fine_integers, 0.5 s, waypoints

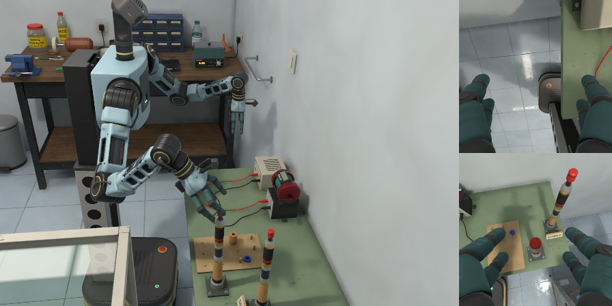R 391 -544 1086, 64 -3 -77, -6 -100 0, 74, tips 19 -45 131, 19 45 131, -19 46 131, -19 -46 131. L 497 254 930, 0 0 -100, 0 -100 0, 112, tips 19 66 131, 19 -66 131, -19 -66 131, -19 66 131. Base. Camera 356 -1455 1810, 6 85 -52, 100 -4 5
39131,-54355,108628,29370,-863,10646,7429,1859,-4517,13096,1857,4531,13124,-1857,4594,13097,-1857,-4602,13108,49711,25381,93004,-31407,-3,47,11170,1858,6609,13105,1857,-6608,13104,-1857,-6608,13104,-1857,6612,13102,0,0,0

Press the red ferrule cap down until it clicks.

30634,-53911,112555,29388,-857,10612,7488,1859,-4546,13094,1857,4593,13118,-1857,4571,13113,-1857,-4574,13156,49626,25395,93046,-31411,-15,24,11170,1858,6609,13105,1857,-6608,13104,-1857,-6608,13104,-1857,6612,13102,-2,-9,0
